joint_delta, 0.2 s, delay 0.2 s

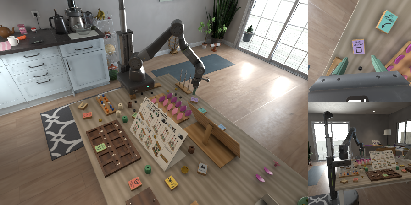R joints -50 53 82 0 46 13, 454 368 117, 0 -1 -100, 61 -80 0, 72. Torso joints 532. Base. Camera 1301 -629 1042, -63 42 -65, 53 84 3

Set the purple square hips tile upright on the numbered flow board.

R497576470505448505500 B500500500
